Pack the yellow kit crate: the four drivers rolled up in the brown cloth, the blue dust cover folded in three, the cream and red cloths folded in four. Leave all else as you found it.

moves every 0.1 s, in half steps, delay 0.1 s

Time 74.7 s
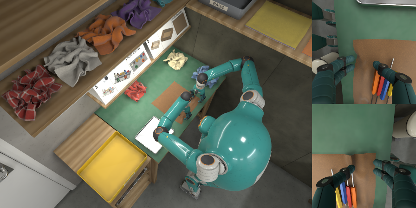C560 R583851470501600498579498438042t500471645i512530647m488529646e652774490 L554851432502600498421503561040t500529645i512471646m488471646e513793370

Lm500499500
Rm500502500 Lt500503501
R500502500m500501500 L500502500m500499500
R499504502 L499506502
R499508502 L498508503
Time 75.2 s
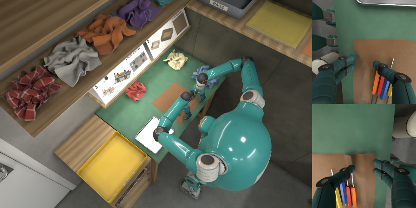C560 R583851470501600498579498438042t500470645i512528647m488529647e652774490 L554851432502600498421503561042t500530646i512471647m488471646e513793370

R500510500 L496510505
R498510499 L496512505
R497510500 L495512504
R499508502 L496508502
L499504502
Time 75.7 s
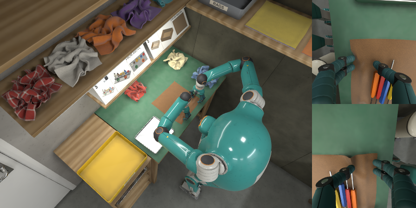C560 R583854470501600498579498438042t500470645i512528647m488529647e652776489 L553854433502600498421503561042t500530646i512471647m488471647e514794370

R500502500
hold
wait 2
R500502500 L499502502
R500504500 L500504500
R500504500 L500506500
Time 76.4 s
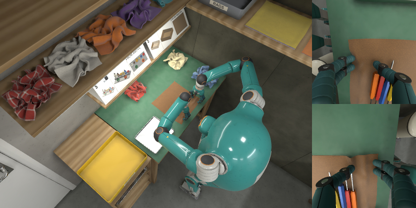C560 R583854470501600498579498438042t500470645i512528646m488529647e652776489 L552855434502600498421503561042t500530645i512471647m488471647e514794370

R500506500i500501500 L500506500
Rt500500501
R500504500t500502501i500499500m500498500 Li500501499
R499504502t500507499i500494499m500494499 L499506502t500493499i500506499m500505499
R498504503t500515496i500488497m500487497 L496504502t500486496i500512497m500511497
R498504503t500522492i500482495m500482495 L496504502t500479493i500517495m500517495
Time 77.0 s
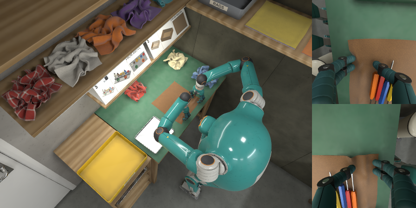C560 R582854470501600498579499438037t500472645i512526646m488527646e652776489 L552855434502600499421502561038t500528645i512473646m488472646e514794370

R496502502t500520493i500484496m500484496 L498502503t500480493i500516495m500515496
R496500502t500513496i500489498m500488497 L498500503t500485495i500512497m500512497
R496500502t500489506i500508504m500508504 L496500502t500493499i500507499m500507499
R496504502t500485507 L496502502t500499502i500503501m500503501
R500500500m500511504 L500500500t500502503i500501502
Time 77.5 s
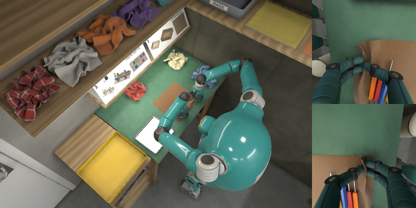C560 R582855471501600498579498438008t500488642i512513644m488513644e651777489 L551855435502600498421503561000t500506638i512491642m488490642e514794370

Ri500507502m500507502 Lt500501502i500501501
Rt500496502i500506502m500506502 Lt500499501i500502501m500503501
Rt500496501i500505502 Lt500497500i500503500m500503500
Ri500505502m500505501 Li500503500m500503500
Rt500496501i500505502 Lt500498500m500502500
Lt500501502i500500501m500499501
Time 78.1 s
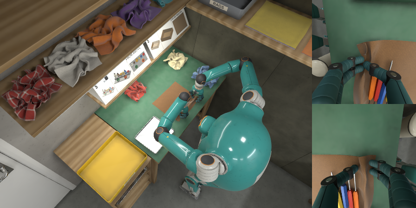C560 R581854471501600498579498438025t500478645i512520646m488520647e651777489 L551855434502600498421503561000t500506641i512493644m488493643e514794370

Ri500505502m500504501 Lt500504502i500499501
Rm500503501 Lt500504503m500497502
Ri500506502m500502501 Lt500504502i500498501
Ri500506501
Lm500498501
Rt500499500i500506501m500501500 Lt500503501i500498501
Ri500506501 Lm500498501
Rt500500501i500504501m500500501
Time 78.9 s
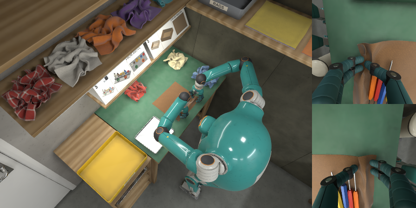C560 R581854471501600498579498438028t500477646i512521647m488522647e651777489 L551855434502600498421503561001t500509644i512492645m488491645e514794370

R503502500t500504499i500499500m500497499 L500498500t500503501i500498501m500497501
R503500500t500510497i500493498m500492498 L500490500t500505502i500496501m500495501
R503500500t500516494i500488496m500488496 L500488500t500507501i500493501m500493501
Rt500512496i500490497m500491497 Lt500506501
Rt500494502i500503501m500504501
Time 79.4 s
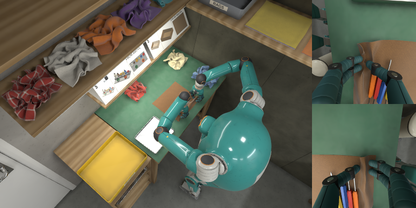C560 R582854471501600498579498438014t500485643i512517645m488516645e651777489 L551854434502600498421503561009t500514645i512488646m488487646e514793371

Rt500489504i500507503 Lm500498500
Li500499500
hold
hold
R500500500t500505500i500495500m500496501 L500500500t500507500i500493500m500494500
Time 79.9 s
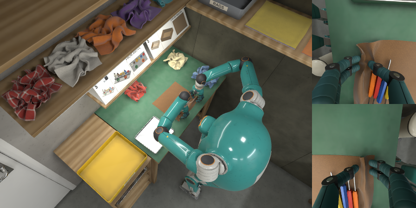C560 R582854471501600498579498438023t500479645i512519647m488520646e651777489 L551853434502600498421503561017t500518645i512483647m488483646e514793371

Rt500505500 Lt500509500i500492500m500492500
Rt500505500i500495500
Rt500505500i500495500m500494500 Lt500504500i500496500
Rt500505500i500495500m500494500
Rt500505500i500495500m500494500
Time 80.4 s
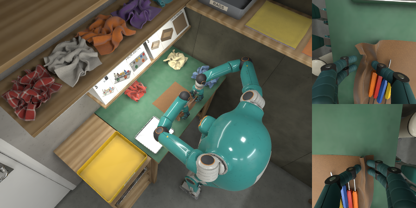C560 R582854471501600498579498438011t500486645i512514647m488514647e651777489 L551853434502600498421503561033t500526646i512476647m488476647e514793371

Rt500505500i500495500m500494500
Rt500505500i500495500m500494500
Rt500505500i500494500m500494500
Rt500505500i500494500m500493499
Rt500505500i500494500m500493499
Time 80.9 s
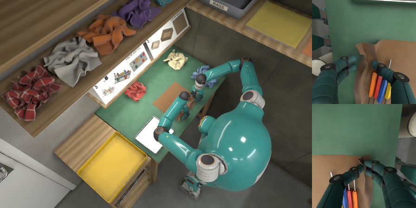C560 R582854471501600498579498438000t500492646i512507647m488508648e651777489 L551853434502600498421503561034t500526646i512475647m488475647e514793371

Rt500506499i500493499m500493499
Rt500508497i500492497m500493497
Rt500517491i500485493m500486493
Rt500524486i500479489m500480489
Rt500525486m500480489
hold
Rm500480490
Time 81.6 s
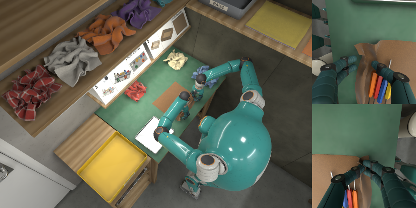C560 R582854471501600498579498438000t500493646i512505648m488505648e651776489 L551853434502600498421503561034t500526646i512475647m488475647e514793371

hold
hold
L500504500
L501508498
hold
L502502501
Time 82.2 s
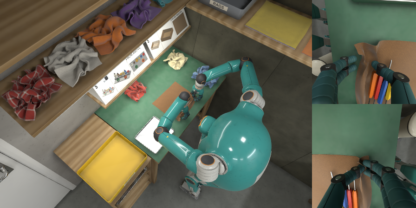C560 R582854471501600498579498438000t500493646i512505648m488505648e651776489 L551854434502600498421503561034t500526646i512475647m488475647e514793370

hold
hold
Lt500496500i500504500m500504500
Lt500495500i500505500m500505500
Lt500495500i500505500
Lt500495500i500505500m500505500
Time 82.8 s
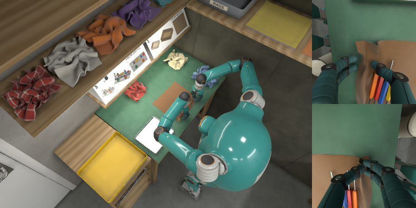C560 R582854471501600498579498438000t500493646i512505648m488505648e651776489 L552854434502600498421503561029t500524646i512478647m488478647e514793370

Lt500495500i500505500m500505500
Lt500495500i500505500m500505500
Lt500495500i500505500m500505500
Lt500495500i500505500m500505500
Lt500495500i500505500m500505500
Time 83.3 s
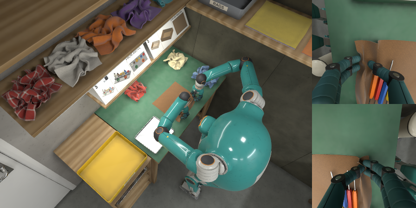C560 R582854471501600498579498438000t500493646i512505648m488505648e651776489 L552854434502600498421503561015t500516645i512485647m488484647e514793370

Lt500495500i500505500m500505500
Lt500495500i500506500m500505500
Lt500495500i500506500m500505500
Lt500495500i500506500m500505500
Lt500495500i500506500m500505500
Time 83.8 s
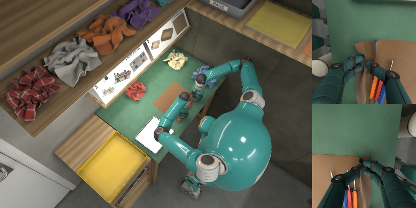C560 R582854471501600498579498438000t500493646i512505648m488505648e651776489 L552854434502600498421503561001t500510646i512491647m488491647e514793370

Lt500494500i500507500m500506500
Lt500494499i500506499m500507499
Lt500496498i500504498m500504498
Lt500487494i500511495m500511495
Lt500480489i500517491m500517492
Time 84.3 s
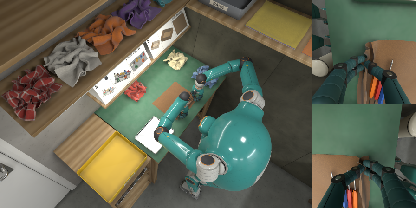C560 R582854471501600498579498438000t500493646i512505648m488505648e651776489 L552854434502600498421503561000t500508647i512494649m488493648e514793370

Lt500475486i500521489m500520490
hold
hold
hold
hold
hold
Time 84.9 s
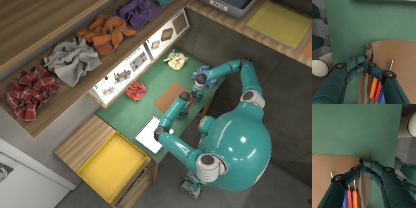C560 R582854471501600498579498438000t500493646i512505648m488505648e651776489 L552854434502600498421503561000t500505646i512495648m488495647e514793370

R499498502 L497496500
R498494503 L497492500
R496488505 L497486500
R495484504 L494482501
R494482505 L493480503
R493482507 L492482504
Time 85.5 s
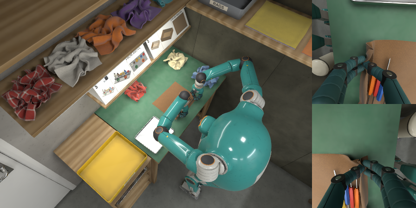C560 R581851472501600498579498438000t500494646i512505648m488505648e651775490 L551852435502600498421503561000t500505646i512495648m488495647e513792371

R490484510500500497500 L491484506498500499500
R489484509498500496500 L488484506498500496500
R487484511498500496500 L488486506498500496500
R487486511496500495500 L487488508497500498500
R487490511496498495500 L489488509497500498500
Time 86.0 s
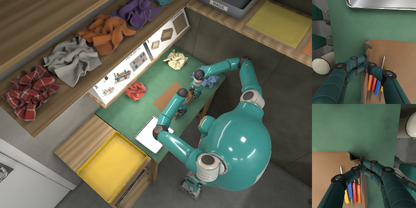C560 R578847474503600497579496438000t500494646i512505648m488505648e648774490 L548847436504600497421505561000t500505646i512495648m488495647e512789371

R486490512498498496500 L486488509498500496500
R486492512498500496500 L486490509496500495500
R485492511496500495500 L486492509496500495500
R485492514496500495500 L485494511496500495500
R486494512496500495500 L485494511496500495500
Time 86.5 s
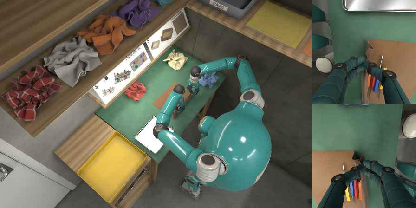C560 R575844477507600494579490439000t500494646i512505648m488505648e643774491 L545844439508600494421510561000t500505646i512495648m488495647e513787373

R487496511496500495500 L487496511
R490498507 L490498507498500499500
L495500504498500499500
hold
hold
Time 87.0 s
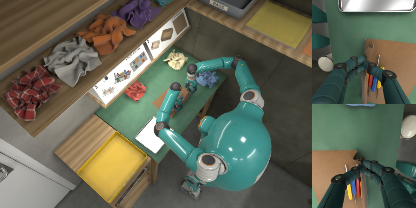C560 R572843479511599491579486440000t500494646i512505648m488505648e639775490 L542843441511599492422514561000t500505646i512495648m488495647e514785375

hold
hold
hold
R496502505498500496500 L496500502498500499500
R493502507496500495500 L492502504496500495500
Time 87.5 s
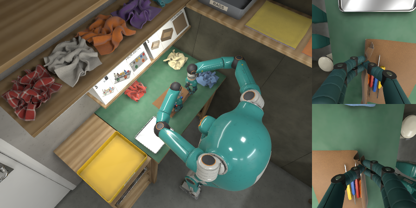C560 R572843479511599491579486440000t500494646i512505648m488505648e639775490 L542843441511599492422514561000t500505646i512495648m488495647e514785375

R487502511496500492500 L486504509494500491500
R483504513494502491500 L483504513494500491500
R482506514494502491500 L483506513493500493500
R483508513494500491500 L483506513493500493500
R483508513494500491500 L483506513494500491500
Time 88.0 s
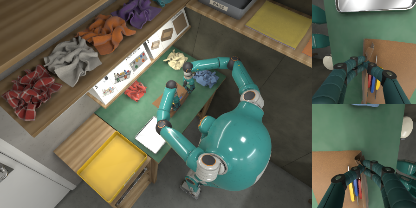C560 R568844482518598487577478440000t500494646i512505648m488505648e632777490 L539844443517598487423522560000t500505646i512495648m488495647e517784378

R485510514495500494500 L483508513496500492500
R483510513495500494500 L485512511495500494500
R486510512496500495500 L485512511496500495500
R487512511496500495500 L486512512496500495500
R487514511496500495500 L487514511495500496500
